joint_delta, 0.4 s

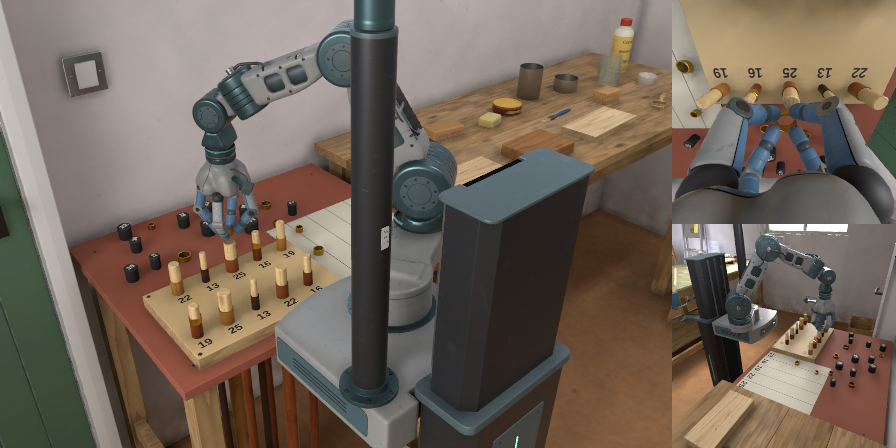R joints 63 -98 24 99 2 56 -10, 471 82 125, 3 0 -100, 72 69 2, 23, tips 0 -19 156, 23 0 157, 0 23 157, -20 0 157. Torso joints 573. Base. Camera -580 645 827, 66 -54 -51, -64 -77 -2

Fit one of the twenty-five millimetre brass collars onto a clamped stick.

R499474486526494492533485t500518490i468501480m501468480r529501482 B500500500
